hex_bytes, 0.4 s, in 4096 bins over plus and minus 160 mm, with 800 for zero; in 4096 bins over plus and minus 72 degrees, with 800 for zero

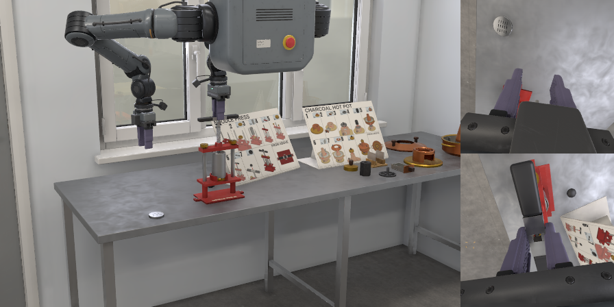R -47 441 2267, 0 100 0, -47 -1 88, 24. L -314 523 2149, 0 100 0, -56 0 83, 42. Base. Camera 1529, 0 25 97, 100 0 0

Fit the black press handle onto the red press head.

7FE8038748057FE801E018008008008008008008DC800800800
